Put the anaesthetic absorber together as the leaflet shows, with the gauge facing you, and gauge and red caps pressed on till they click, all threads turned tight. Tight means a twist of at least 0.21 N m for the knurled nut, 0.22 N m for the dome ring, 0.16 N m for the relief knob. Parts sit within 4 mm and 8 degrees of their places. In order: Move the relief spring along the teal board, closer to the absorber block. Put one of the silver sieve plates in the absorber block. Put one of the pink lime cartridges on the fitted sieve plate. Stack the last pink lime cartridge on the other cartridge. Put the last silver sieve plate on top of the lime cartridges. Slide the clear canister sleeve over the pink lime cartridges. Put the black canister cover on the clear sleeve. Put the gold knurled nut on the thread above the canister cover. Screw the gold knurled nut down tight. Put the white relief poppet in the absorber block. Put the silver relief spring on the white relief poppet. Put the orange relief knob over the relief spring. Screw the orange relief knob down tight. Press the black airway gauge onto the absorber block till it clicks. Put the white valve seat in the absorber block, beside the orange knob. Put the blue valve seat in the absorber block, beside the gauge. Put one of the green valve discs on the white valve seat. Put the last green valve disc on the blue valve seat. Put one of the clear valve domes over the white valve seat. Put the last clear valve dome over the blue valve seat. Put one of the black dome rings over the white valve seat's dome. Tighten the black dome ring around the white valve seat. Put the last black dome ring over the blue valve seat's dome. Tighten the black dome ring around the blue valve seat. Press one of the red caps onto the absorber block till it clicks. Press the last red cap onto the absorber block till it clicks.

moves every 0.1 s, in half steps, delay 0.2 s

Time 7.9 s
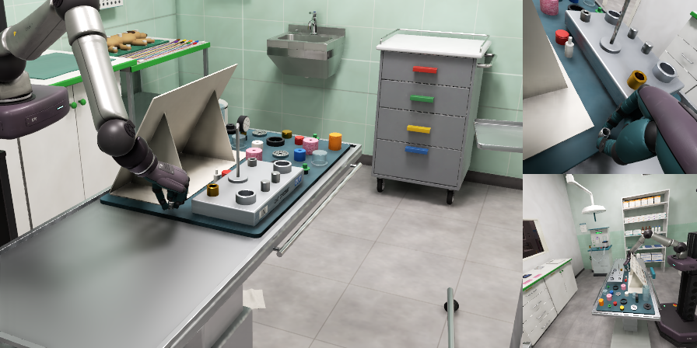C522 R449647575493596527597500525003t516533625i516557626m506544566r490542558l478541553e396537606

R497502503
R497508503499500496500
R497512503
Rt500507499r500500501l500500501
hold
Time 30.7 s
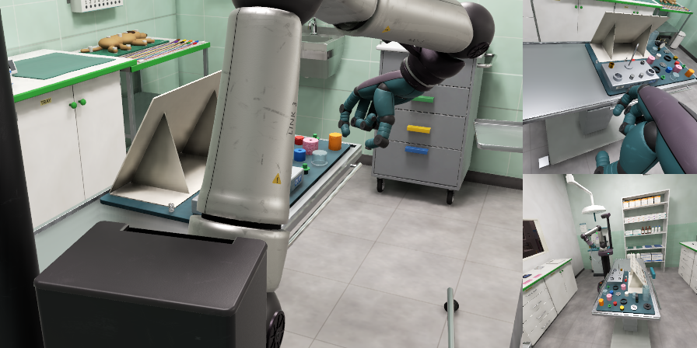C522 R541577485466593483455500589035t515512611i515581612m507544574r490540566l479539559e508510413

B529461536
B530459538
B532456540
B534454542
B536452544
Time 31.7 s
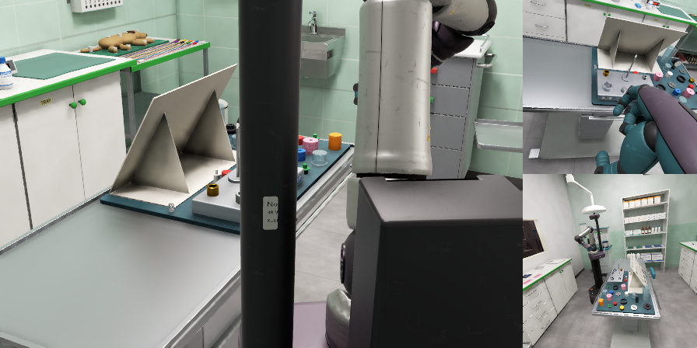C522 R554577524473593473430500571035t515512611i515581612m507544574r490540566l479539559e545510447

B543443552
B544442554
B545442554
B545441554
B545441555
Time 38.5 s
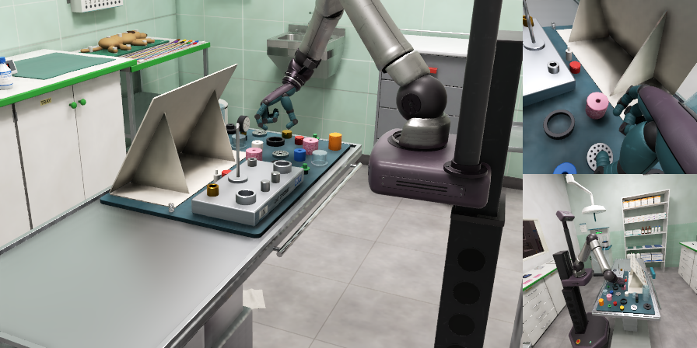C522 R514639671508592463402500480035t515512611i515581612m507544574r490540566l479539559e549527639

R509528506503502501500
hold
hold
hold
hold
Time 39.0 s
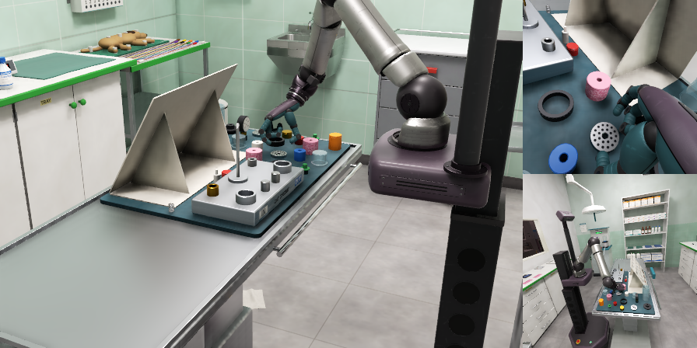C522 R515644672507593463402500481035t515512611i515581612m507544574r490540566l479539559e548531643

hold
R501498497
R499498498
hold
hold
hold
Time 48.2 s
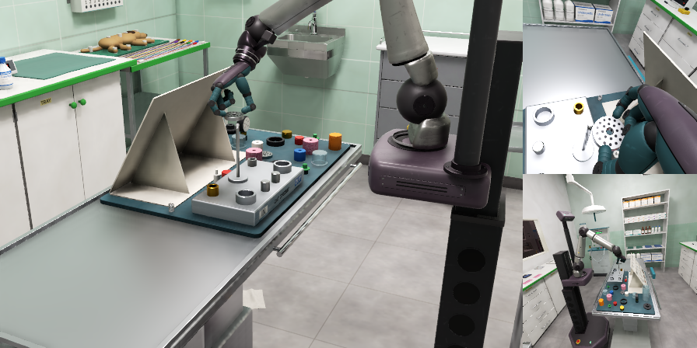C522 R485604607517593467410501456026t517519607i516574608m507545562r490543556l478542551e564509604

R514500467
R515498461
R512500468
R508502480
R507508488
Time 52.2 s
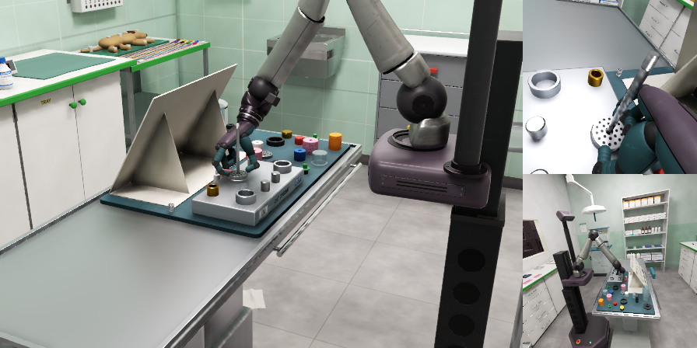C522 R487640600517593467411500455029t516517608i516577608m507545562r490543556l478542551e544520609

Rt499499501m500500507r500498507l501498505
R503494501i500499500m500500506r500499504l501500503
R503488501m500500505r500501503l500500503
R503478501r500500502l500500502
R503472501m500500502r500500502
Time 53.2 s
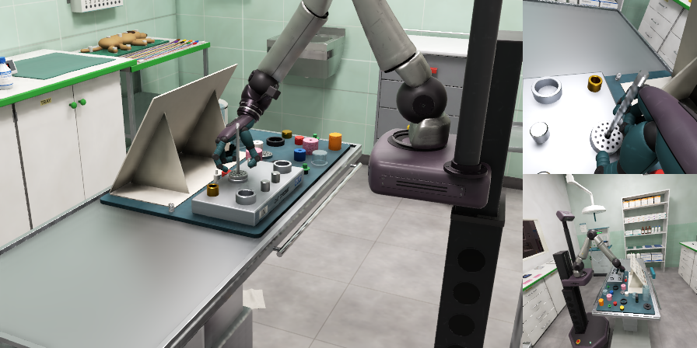C522 R487635600517593467411500455035t515513611i515581612m507544574r490541565l479540559e547518607

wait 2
Rt501498503i500503504m499500504
Rt503491509i502511510m498505522
Rt502483512i503519512m498528544
Rt498480508i505519507m501551543
Rt498485503i506509502m502550526
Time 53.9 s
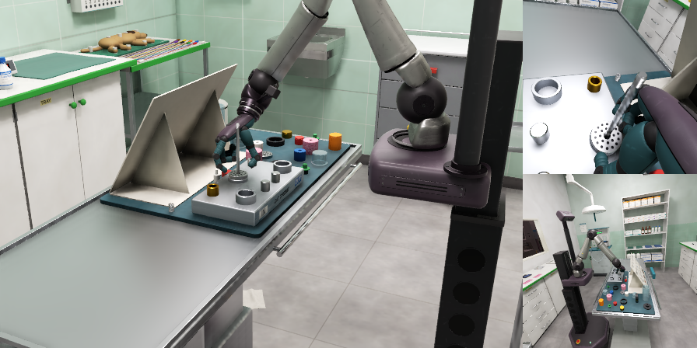C522 R487635600517593467411500455046t517507618i516590620m504545590r490540566l478539560e547518607

Rt499493500i505503500m501536507
Rt500497499m500520500
Rm500508499
hold
hold
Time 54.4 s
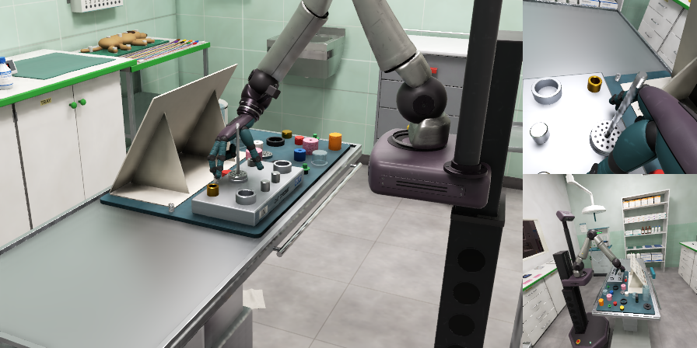C522 R487635600517593467411500455096t515488623i523604625m506606625r490540566l478539560e547518607

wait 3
R505492530t500517501i500488500m500488500
R512484562500498500500
R518482596t500515501i500489500m500488500
R521486615t500507500i500489500m500488500
R524494623t500507500i500495500m500488500e485518546
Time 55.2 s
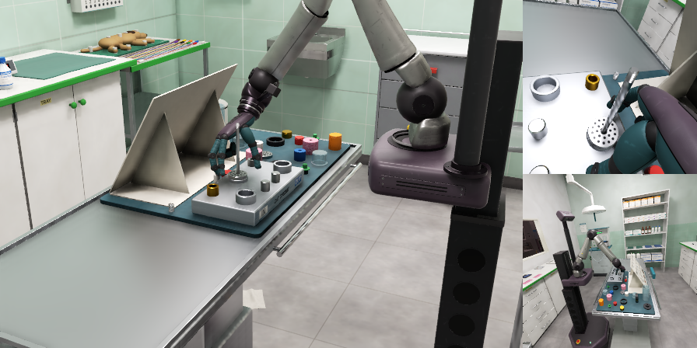C522 R488634606517593467411500455076t515503624i523592625m506595625r490540566l478539560e547518610

R525500628i500496500m500495500e481524551
R526506629497502499500t500502500e477530556
R524508630t500505500i500496500m500498500r500500499l500501499
R523510626t500501500i500497500r500500501l501500500
R520510621t500504500i500499500r500500499
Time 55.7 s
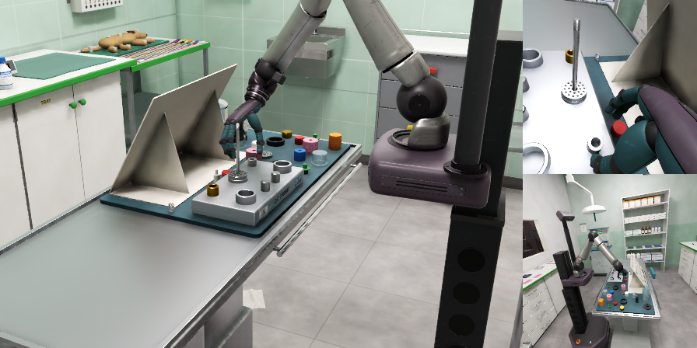C522 R492633632517593466411500455060t515510624i523585626m506585625r490540566l478539560e544523621

R517508609t500499500i501500500r500500501
R510506592
R507502558
R504500528
hold
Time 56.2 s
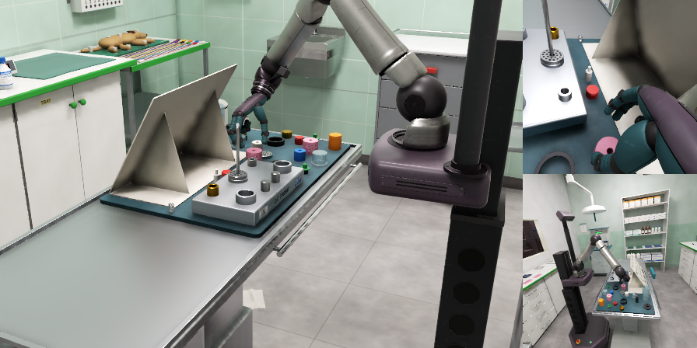C522 R495635656517592466411500455056t515512624i524582626m506582625r490540566l479539560e541530633

hold
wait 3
R501500497
hold
hold
hold
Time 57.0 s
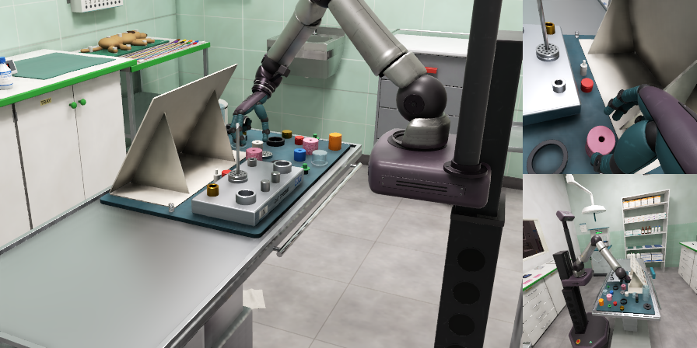C522 R495635657517592466411500455056t515512624i524582626m506582625r490540566l479539560e541530633

R502512499503500501500e489508498
R502526499
R503534498
R502534499
R503534501
R503530501
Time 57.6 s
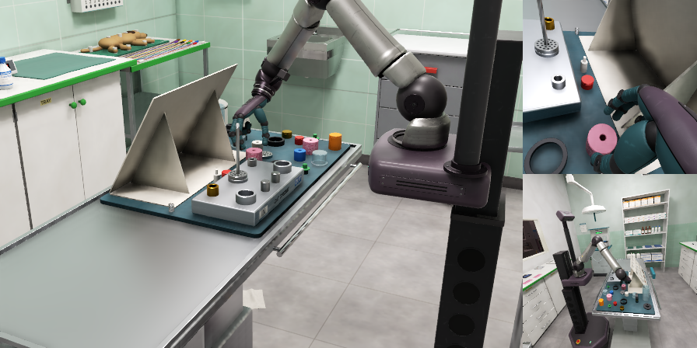C522 R495640657517593467411500455056t515512624i524582626m506582625r490540566l479539560e539532634

R502520499
R502510499
hold
hold
hold
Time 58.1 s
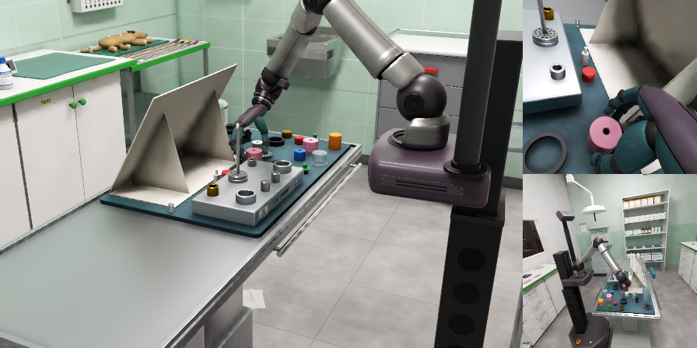C522 R495644657517593467411500455056t515512624i524582626m506582625r490540566l479539560e538534635

R502500499t500505500i499495500m500495500
hold
Rt500505500i500495500m500495500
R502500499t500504500i500495500m500495500
Rt500504500i500495500m500495500
Rt500499500i500494500m500495500
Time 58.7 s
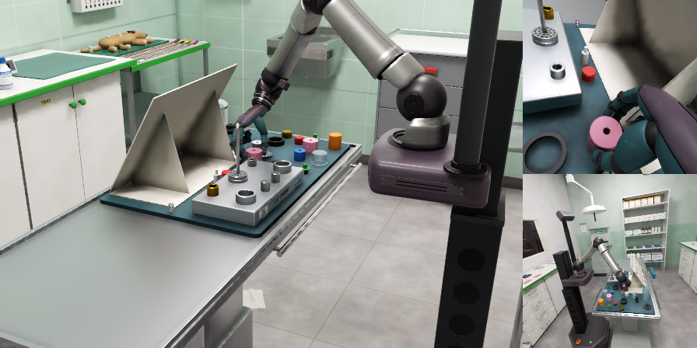C522 R495645657517593467411500455044t515517624i524576626m506576625r490540566l479539560e538535635

Rt499500500i500499500m500499500
Rt500507499i500497499m500498499r500500499l500501499
R503492501t501516498i499495499m500496499r500500497l500500498
R502480499t501519497i499492499m500493498l501500497
R501464490t501517497r500500497l501500497
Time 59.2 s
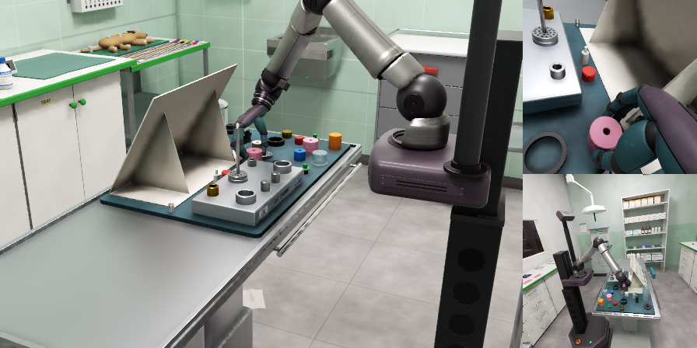C522 R495645657517593467411500455040t515518624i524573625m506573625r490540565l479539559e538535635

R500450474t501517497i499489498m500490498r500500497
R496436455m500490497r500500497l500500497
R491424436t502517496r500500497e530448440
R487416422e535444429
R482412411t502518496r500501497l500501498
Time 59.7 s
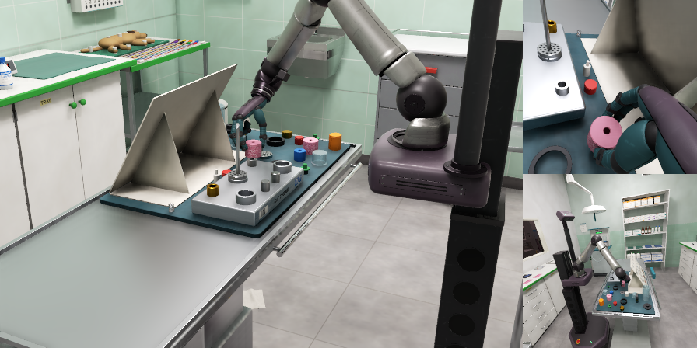C522 R494634651517593467411500455039t515519624i524573626m507572625r490540560l479539554e542527629

R479412406
R478414405
R476416403m499492498r500501498l500501499
R476416403
R476416403
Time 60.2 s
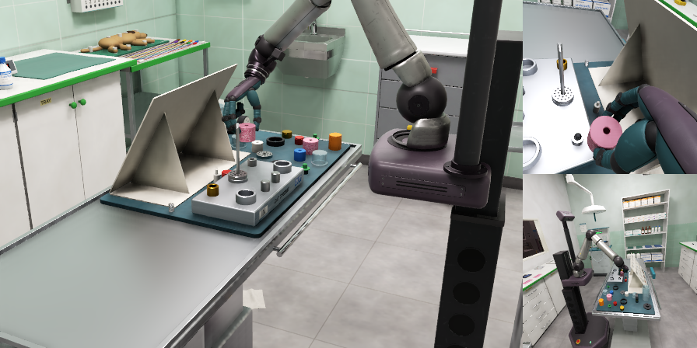C522 R490616631517593467410500455039t515519624i524573626m506572625r490541557l479540552e553515614

R479416406r499502499l500501499
R481422414
R485430426
R491448446
hold
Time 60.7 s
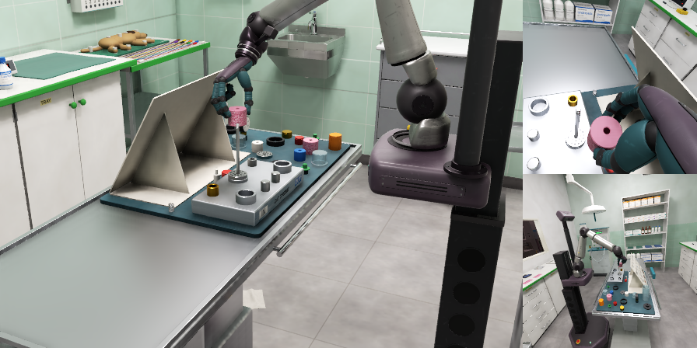C522 R485600612517593467411501455039t515519624i524573626m506572625r490543556l478542551e564509605

R499486488
hold
hold
hold
hold
hold
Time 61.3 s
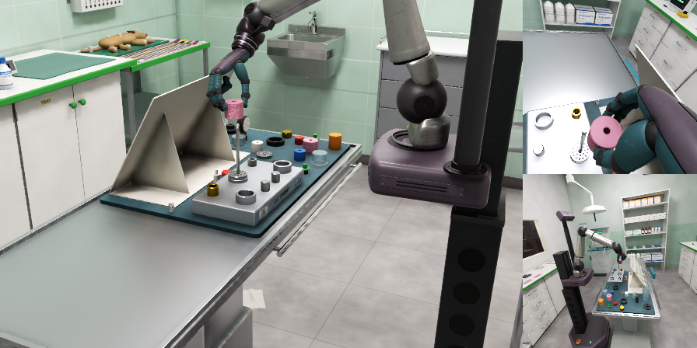C522 R484596609517593467411500455039t515519624i524573626m506572625r490543556l478542551e567508604

R504500502
hold
hold
R504498502
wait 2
R509498482
R513498465502500499500
R515498457
R512498463
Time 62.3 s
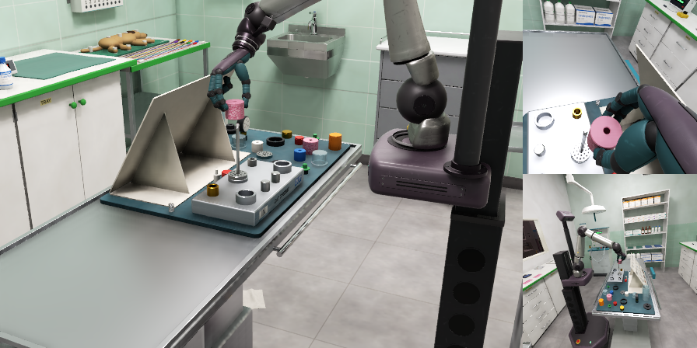C522 R485596606517593467411501455039t515519624i524573626m506572625r490543556l478542551e568507603

R509502477
R506508487t503518497
R504514492
R503516498
R504512499
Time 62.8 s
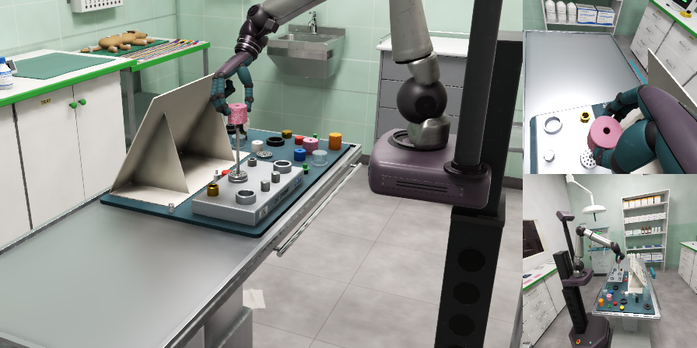C522 R486598601517593468411501455039t516519624i524573626m506572625r490543556l478542551e570507602

hold
R503502501
hold
hold
hold
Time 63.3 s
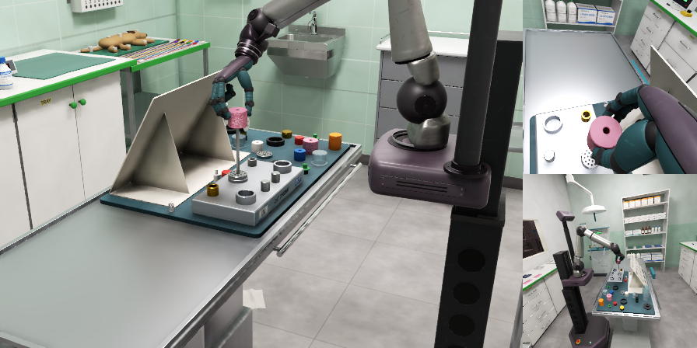C522 R486599601517593468411501455039t516519625i524573626m506572625r490543556l478542551e569507602

R504526502e482506495
R504552502t501518496
R503576501
R503582501
R503584501
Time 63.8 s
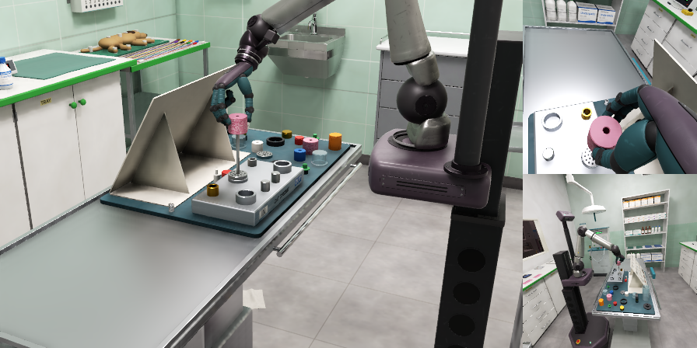C522 R486606601518593468411501455039t516519625i524573626m506572625r490543556l478542551e565508602

R503584501
R504580502
R504572502
R504558502
R503544501
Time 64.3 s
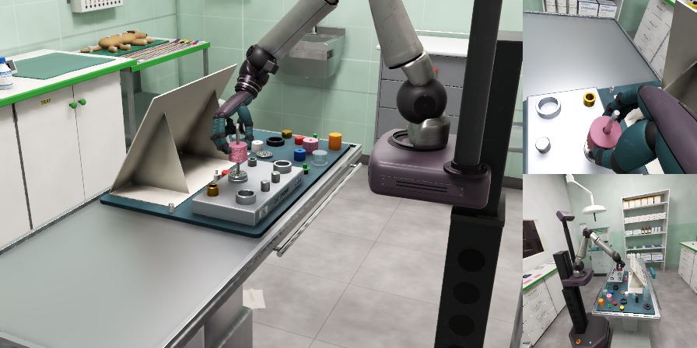C522 R486624601518593468411501455039t516519624i524573626m506572625r490543556l478542551e554513605

R504526499
hold
hold
hold
Rt500514497i499492498m500494498
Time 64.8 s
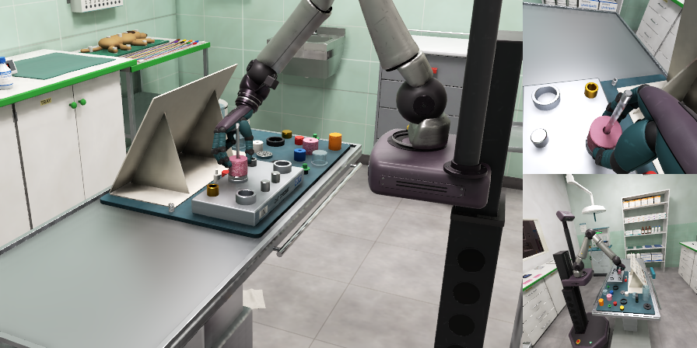C522 R486630601517593468411501455039t516519624i524573626m506572625r490543556l478542551e551516606

R501498502500498500500t500505500i500497500m500498500
Rt500499500i500501500m500501500
Rt501497500i500503500m500503500
Rt501496500i500505500m500505500
Rt500492500i500509500m500509500r500498504l501498504
Rt500495500i500507500r500499504l500499503
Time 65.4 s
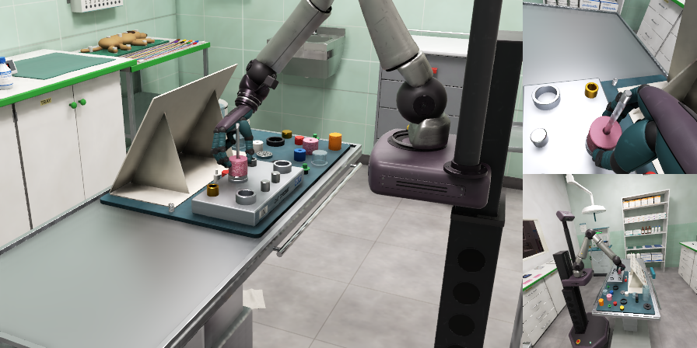C522 R486630601518593468411501455045t516516625i524576626m506575625r490543556l478542551e550516606

Ri500503500r500498507l501498506
R503498501l500500503
R503484501r500500503l500500503
R503470505t499501500r500500502l500500502
R507460524504500502500r500500502
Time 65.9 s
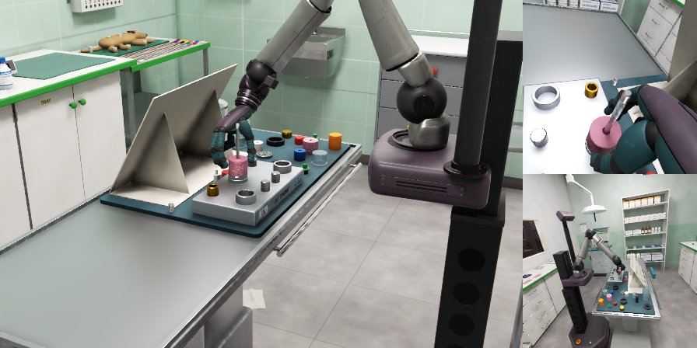C522 R486630601518593468411501455057t516511625i524582626m506583626r490540563l478540557e551516606

R513460549508500504500
R529472579512500507500r500500501l501500501e526486507
R543486606513500508500e520490516
R558498617513500508500e515494523
R568506621513498508500
